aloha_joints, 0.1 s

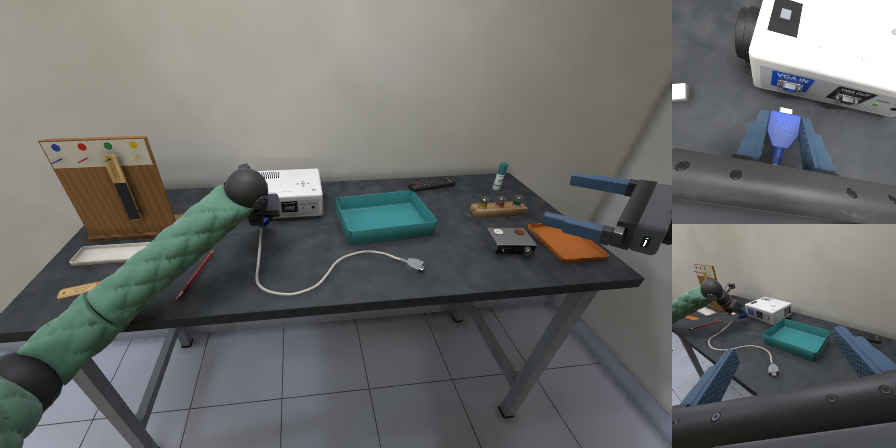R joints 3 35 39 139 -93 72 -25, 552 -428 274, 79 59 -14, 61 -76 22, 110. L joints 52 29 -48 105 -153 90 49, 892 112 53, 64 0 -77, 0 -100 0, 34. Torso joints 553. Camera 153 -8 532, 82 -9 -57, -11 -99 0
[0.904, 0.499, -0.842, 1.828, -2.664, 1.574, 0.854, 0.31, 0.045, 0.614, 0.683, 2.425, -1.622, 1.250, -0.442, 1.00, 0.553]

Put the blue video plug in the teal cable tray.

[0.905, 0.498, -0.842, 1.827, -2.663, 1.575, 0.853, 0.00, 0.045, 0.614, 0.683, 2.425, -1.623, 1.250, -0.442, 1.00, 0.553]
